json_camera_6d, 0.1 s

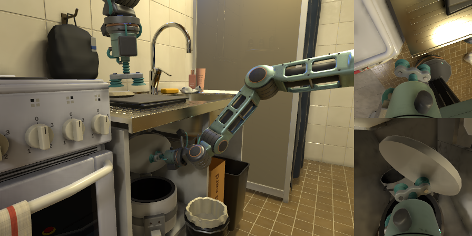R -88 149 841, -86 8 50, 49 -17 86, 40. L -107 -70 471, 2 96 27, 93 -12 35, 40. Camera 562, 0 -98 -18
{"right": {"position": [-0.088, 0.149, 0.841], "rotation": [-0.155, -0.983, -0.101, 0.485, -0.165, 0.859], "gripper": 0.040}, "left": {"position": [-0.107, -0.070, 0.471], "rotation": [-0.372, -0.243, 0.896, 0.928, -0.121, 0.352], "gripper": 0.040}}

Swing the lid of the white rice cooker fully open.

{"right": {"position": [-0.094, 0.139, 0.865], "rotation": [-0.076, -0.988, -0.136, 0.527, -0.155, 0.835], "gripper": 0.040}, "left": {"position": [-0.107, -0.070, 0.471], "rotation": [-0.372, -0.243, 0.896, 0.928, -0.121, 0.352], "gripper": 0.040}}
